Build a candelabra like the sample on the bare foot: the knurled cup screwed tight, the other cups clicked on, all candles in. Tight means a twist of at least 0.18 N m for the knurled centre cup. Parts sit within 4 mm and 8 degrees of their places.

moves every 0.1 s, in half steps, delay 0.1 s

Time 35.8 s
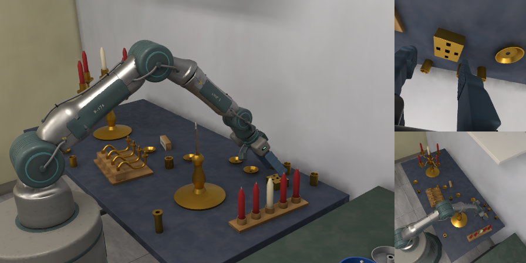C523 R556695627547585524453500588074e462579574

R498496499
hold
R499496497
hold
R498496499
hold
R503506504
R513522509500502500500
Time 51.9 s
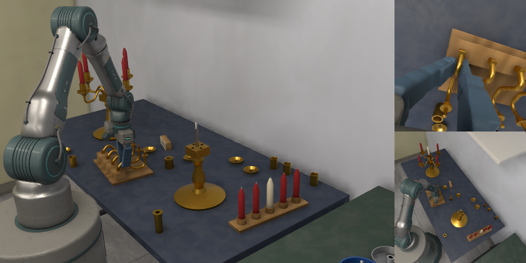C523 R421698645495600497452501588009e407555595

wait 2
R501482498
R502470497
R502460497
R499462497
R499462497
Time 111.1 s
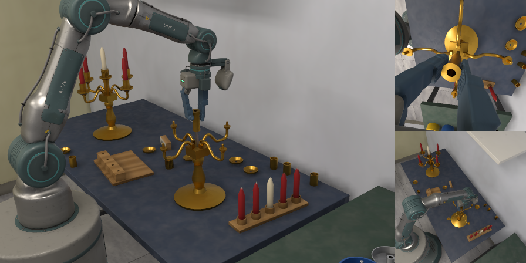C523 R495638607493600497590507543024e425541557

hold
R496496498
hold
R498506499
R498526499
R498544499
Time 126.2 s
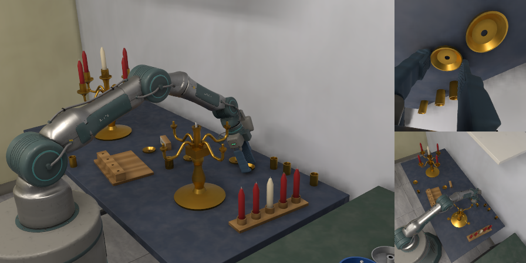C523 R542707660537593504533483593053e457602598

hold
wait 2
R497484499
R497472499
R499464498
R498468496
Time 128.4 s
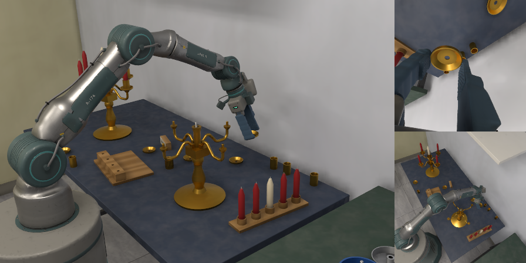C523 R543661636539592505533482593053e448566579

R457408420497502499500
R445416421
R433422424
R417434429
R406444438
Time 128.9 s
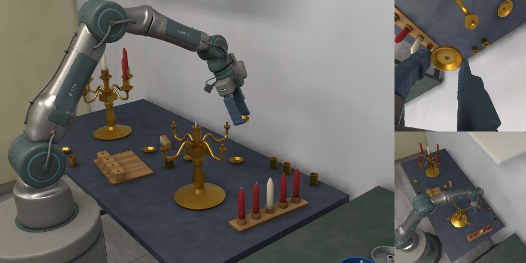C523 R531639617540592504533482593053e432546563

R399458452498500501500
R398470466
R406486480
R421500488
R444514496
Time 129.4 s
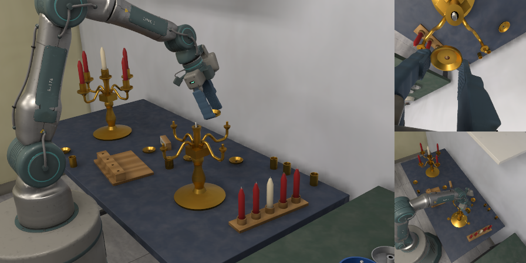C523 R507630605540592504533482593053e411534549

R463522501
R481516502
hold
hold
hold
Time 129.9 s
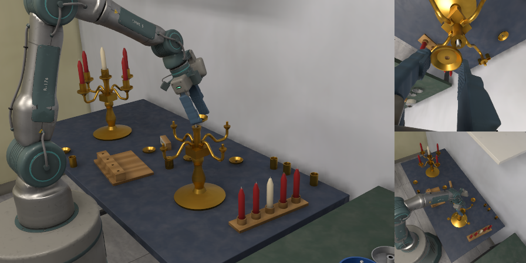C523 R499633605539592503533483593053e407533548

hold
R491500515
R484504529
R483508531
R487510521
R493506509
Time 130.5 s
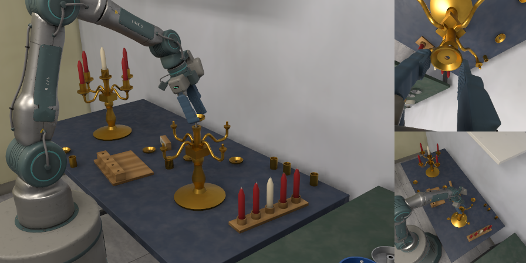C523 R497635609539592503533483593053e408534550

hold
R499498498
hold
hold
R497502499
R497506499
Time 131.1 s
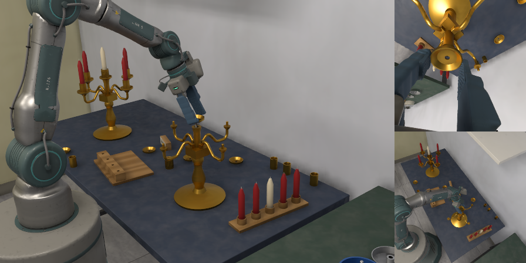C523 R496636611539592503533483593053e408534551

R499510498
R499510498
R499510498
R497510499
R497510499
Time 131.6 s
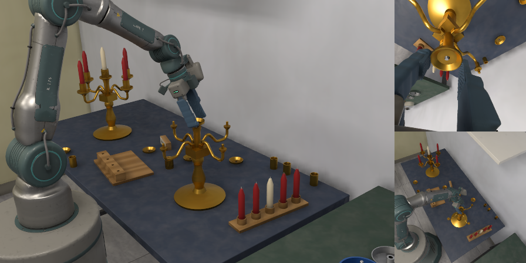C523 R496639611539592503533483593053e409534552

R497510499
hold
R499500498
R499498498
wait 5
R499498498502500499512
hold
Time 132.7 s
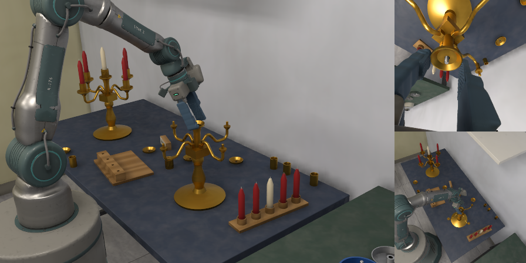C523 R496641611539592503533483593053e410534552

hold
hold
hold
hold
R498478501
R501460506
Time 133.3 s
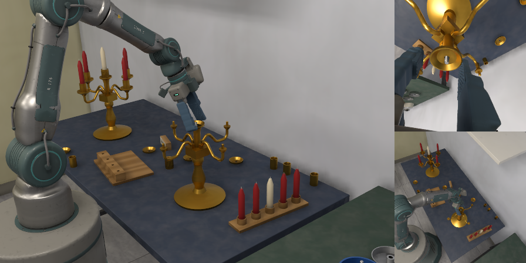C523 R496641611539592504533482593065e410534552

R508442523499496503500
R515444544498492505500
R519466581499484507500
R515496608497478510500
R501526621498474511500
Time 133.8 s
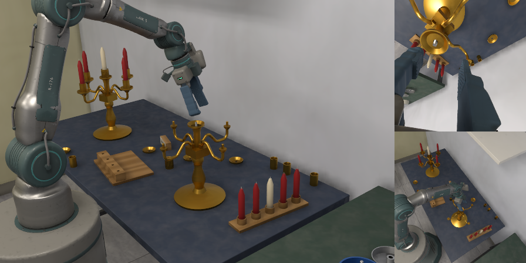C523 R499630620536593505528484595065e412536555

R486542619498472513500
R466554610498468515500
R453562601497468515500
R439572589496468515500
R429578577495466514484
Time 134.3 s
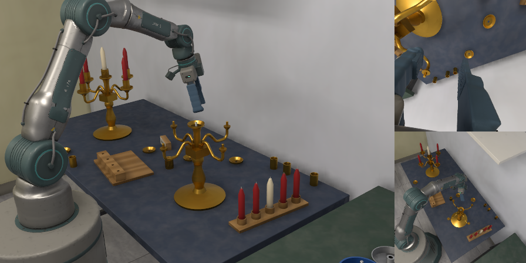C523 R495641649523597508505490599065e422546574

R423584561494466514500
R419588550493466514500
R419594537492468513500
R422596529492470513500
R428596518491474510500
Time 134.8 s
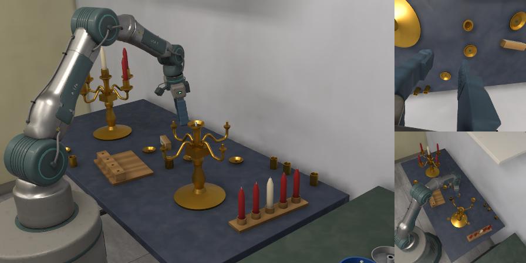C523 R476663665509599506477496597049e424556589

R437594511493476508500
R450584504495480509500
R466572500495486507500
R479556498498492504500
R488542497499496502500
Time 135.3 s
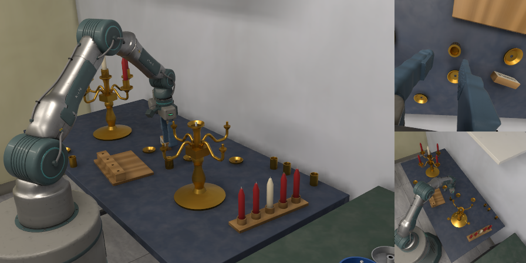C523 R462685668501600501460500592049e424566599

R495522497
hold
hold
hold
hold
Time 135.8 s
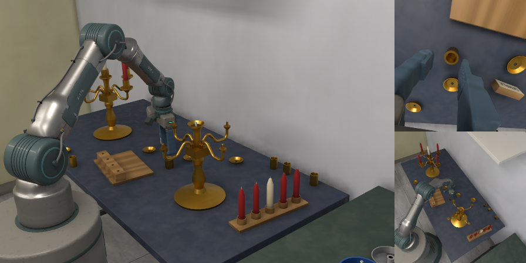C523 R460693668500600500457500590049e424569602

hold
R502496496
hold
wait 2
R498518499
R496538498
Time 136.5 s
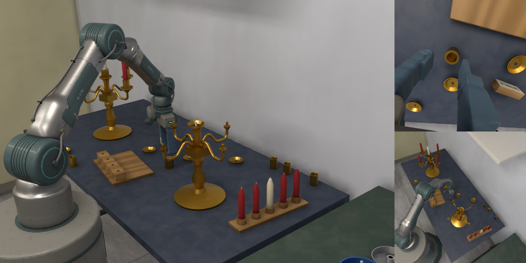C523 R460692668500600500458500591049e424569601

R497554496
R498552495
R501542494
R502530492
R503514493
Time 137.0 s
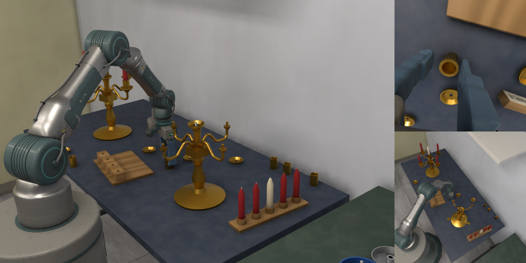C523 R460705668500600500458500591049e426575605

hold
hold
R499496497500500500460
R499496497500500500460
R499496497500500500460
R499496497501500498460
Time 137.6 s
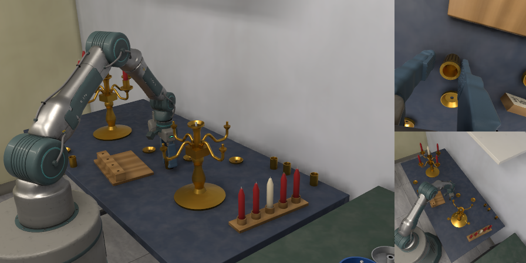C523 R460706667500600500458500591037e427576606

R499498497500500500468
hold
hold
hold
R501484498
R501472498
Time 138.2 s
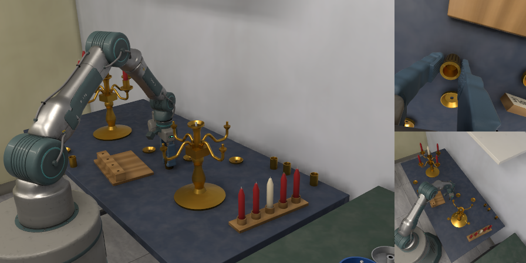C523 R460706667500600500458500591032e427576606

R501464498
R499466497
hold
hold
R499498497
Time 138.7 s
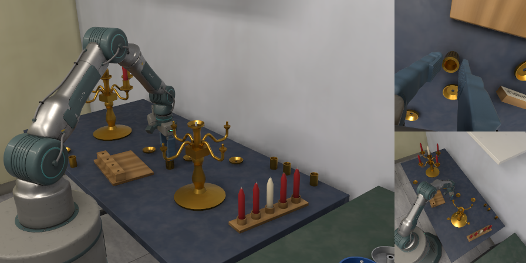C523 R460700667500600500458500591032e426572604

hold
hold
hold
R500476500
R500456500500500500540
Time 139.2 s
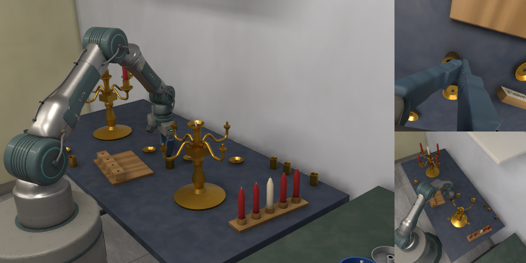C523 R460700667500600499458500591000e426572604

R501452503503500499540
R499468502500500500540
R500486500500500500540
R500494500500500500519
hold
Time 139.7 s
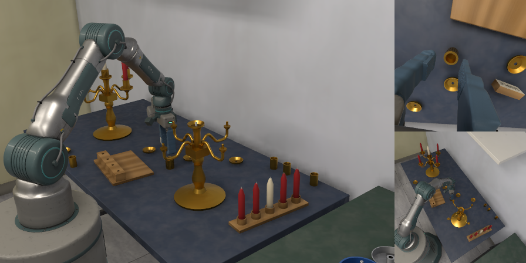C523 R460693668500600500458500591048e424569601

hold
R499518497
R500538496
R500554496
R503552495
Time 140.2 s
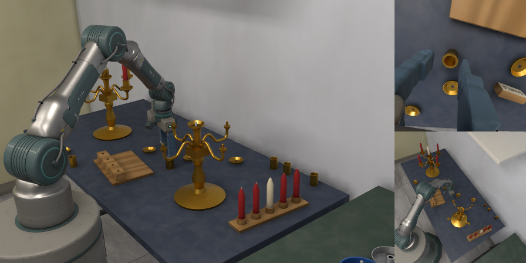C523 R460698668500600500458500591049e425571603

R503542495
R502528492
R501512494
R501504494
hold
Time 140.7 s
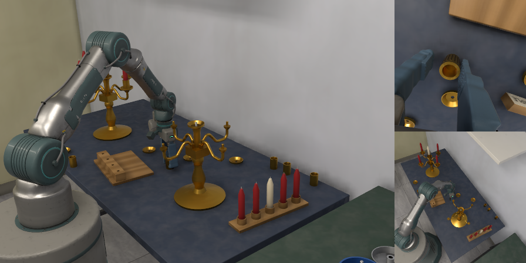C523 R460706667500600500458500591049e427576606

hold
R499496497500500500460
R499496497500500500460
R501496498500498500460
hold
R501498498502500501468
